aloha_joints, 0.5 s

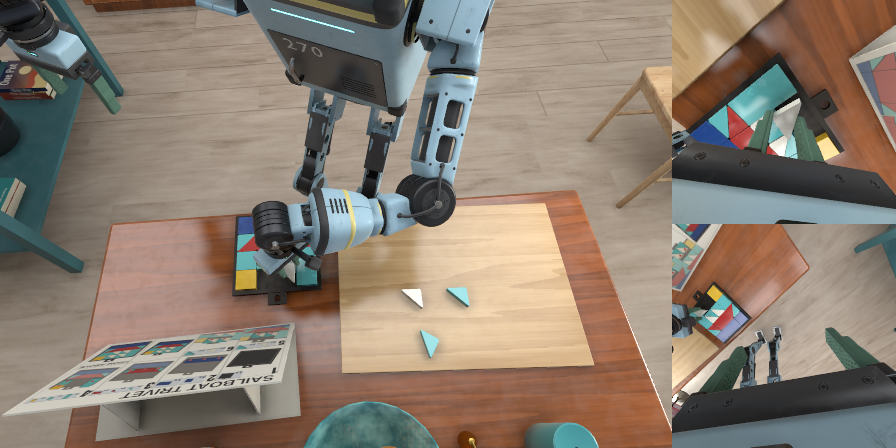R joints 137 54 -88 101 109 -107 51, 461 -294 408, 0 0 -100, 0 -100 0, 110. L joints 71 14 -57 86 47 -104 123, 502 75 58, 0 1 -100, 93 -36 -1, 30. Torso joints 440. Camera 748 328 918, -40 -20 -89, -41 91 -2
[1.236, 0.245, -0.995, 1.505, 0.813, -1.809, 2.153, 0.28, 2.386, 0.934, -1.542, 1.770, 1.897, -1.871, 0.889, 1.00, 0.440]

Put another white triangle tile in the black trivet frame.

[1.219, 0.236, -0.985, 1.487, 0.791, -1.800, 2.205, 0.23, 2.386, 0.934, -1.542, 1.770, 1.897, -1.871, 0.889, 1.00, 0.440]
